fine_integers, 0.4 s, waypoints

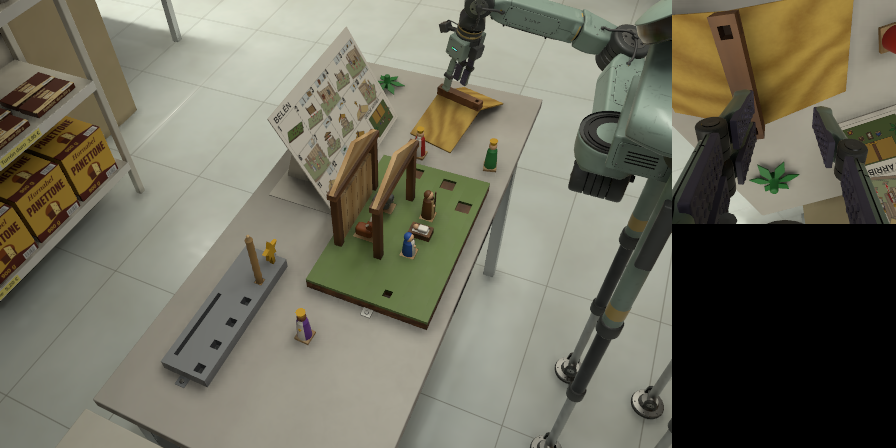R 639 -284 157, 18 -2 -98, 37 93 5, 44. Base. Camera 247 1063 1142, 34 -58 -74, -89 -44 -7
63942,-28354,15670,5725,29062,224,4427,0,0,0

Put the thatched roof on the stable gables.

64155,-32624,14221,3918,29089,-379,4427,2,-1,0
